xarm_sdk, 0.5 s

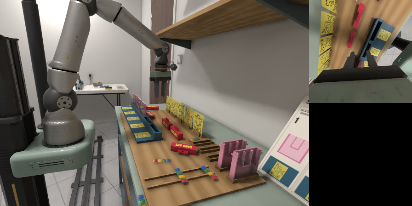R 474 91 199, 0 1 -100, -88 -47 0, 36. Base. Camera 219 -665 364, 28 93 -26, 96 -28 3
arm.set_servo_cartesian([473.9, 91.2, 199.0, -179.8, 0.3, -61.8])
arm.set_gripper_position(277)
base.move(0.0, 0.0, 0.0)

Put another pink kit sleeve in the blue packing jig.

arm.set_servo_cartesian([524.7, -37.0, 201.7, -179.6, 0.1, -40.2])
